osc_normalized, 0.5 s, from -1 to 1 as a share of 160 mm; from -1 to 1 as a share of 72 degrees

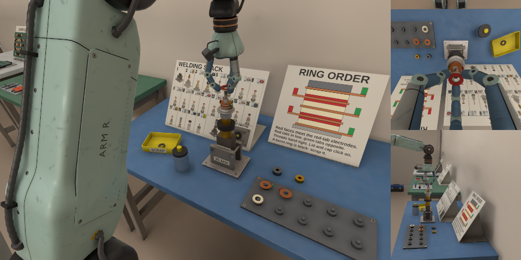R 483 51 299, 0 0 -100, 50 87 0, 26, tips 0 -21 146, 18 11 146, -18 11 146. Base. Camera -42 -220 559, 66 50 -57, 55 -83 -8

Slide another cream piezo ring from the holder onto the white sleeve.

[-0.013, -0.003, -0.179, -0.002, -0.124, 0.000, 0.85, 0.000, 0.000, 0.000, 0.000, 0.000, 0.000, 0.000, 0.000, 0.000, 0.000, 0.000, 0.000]
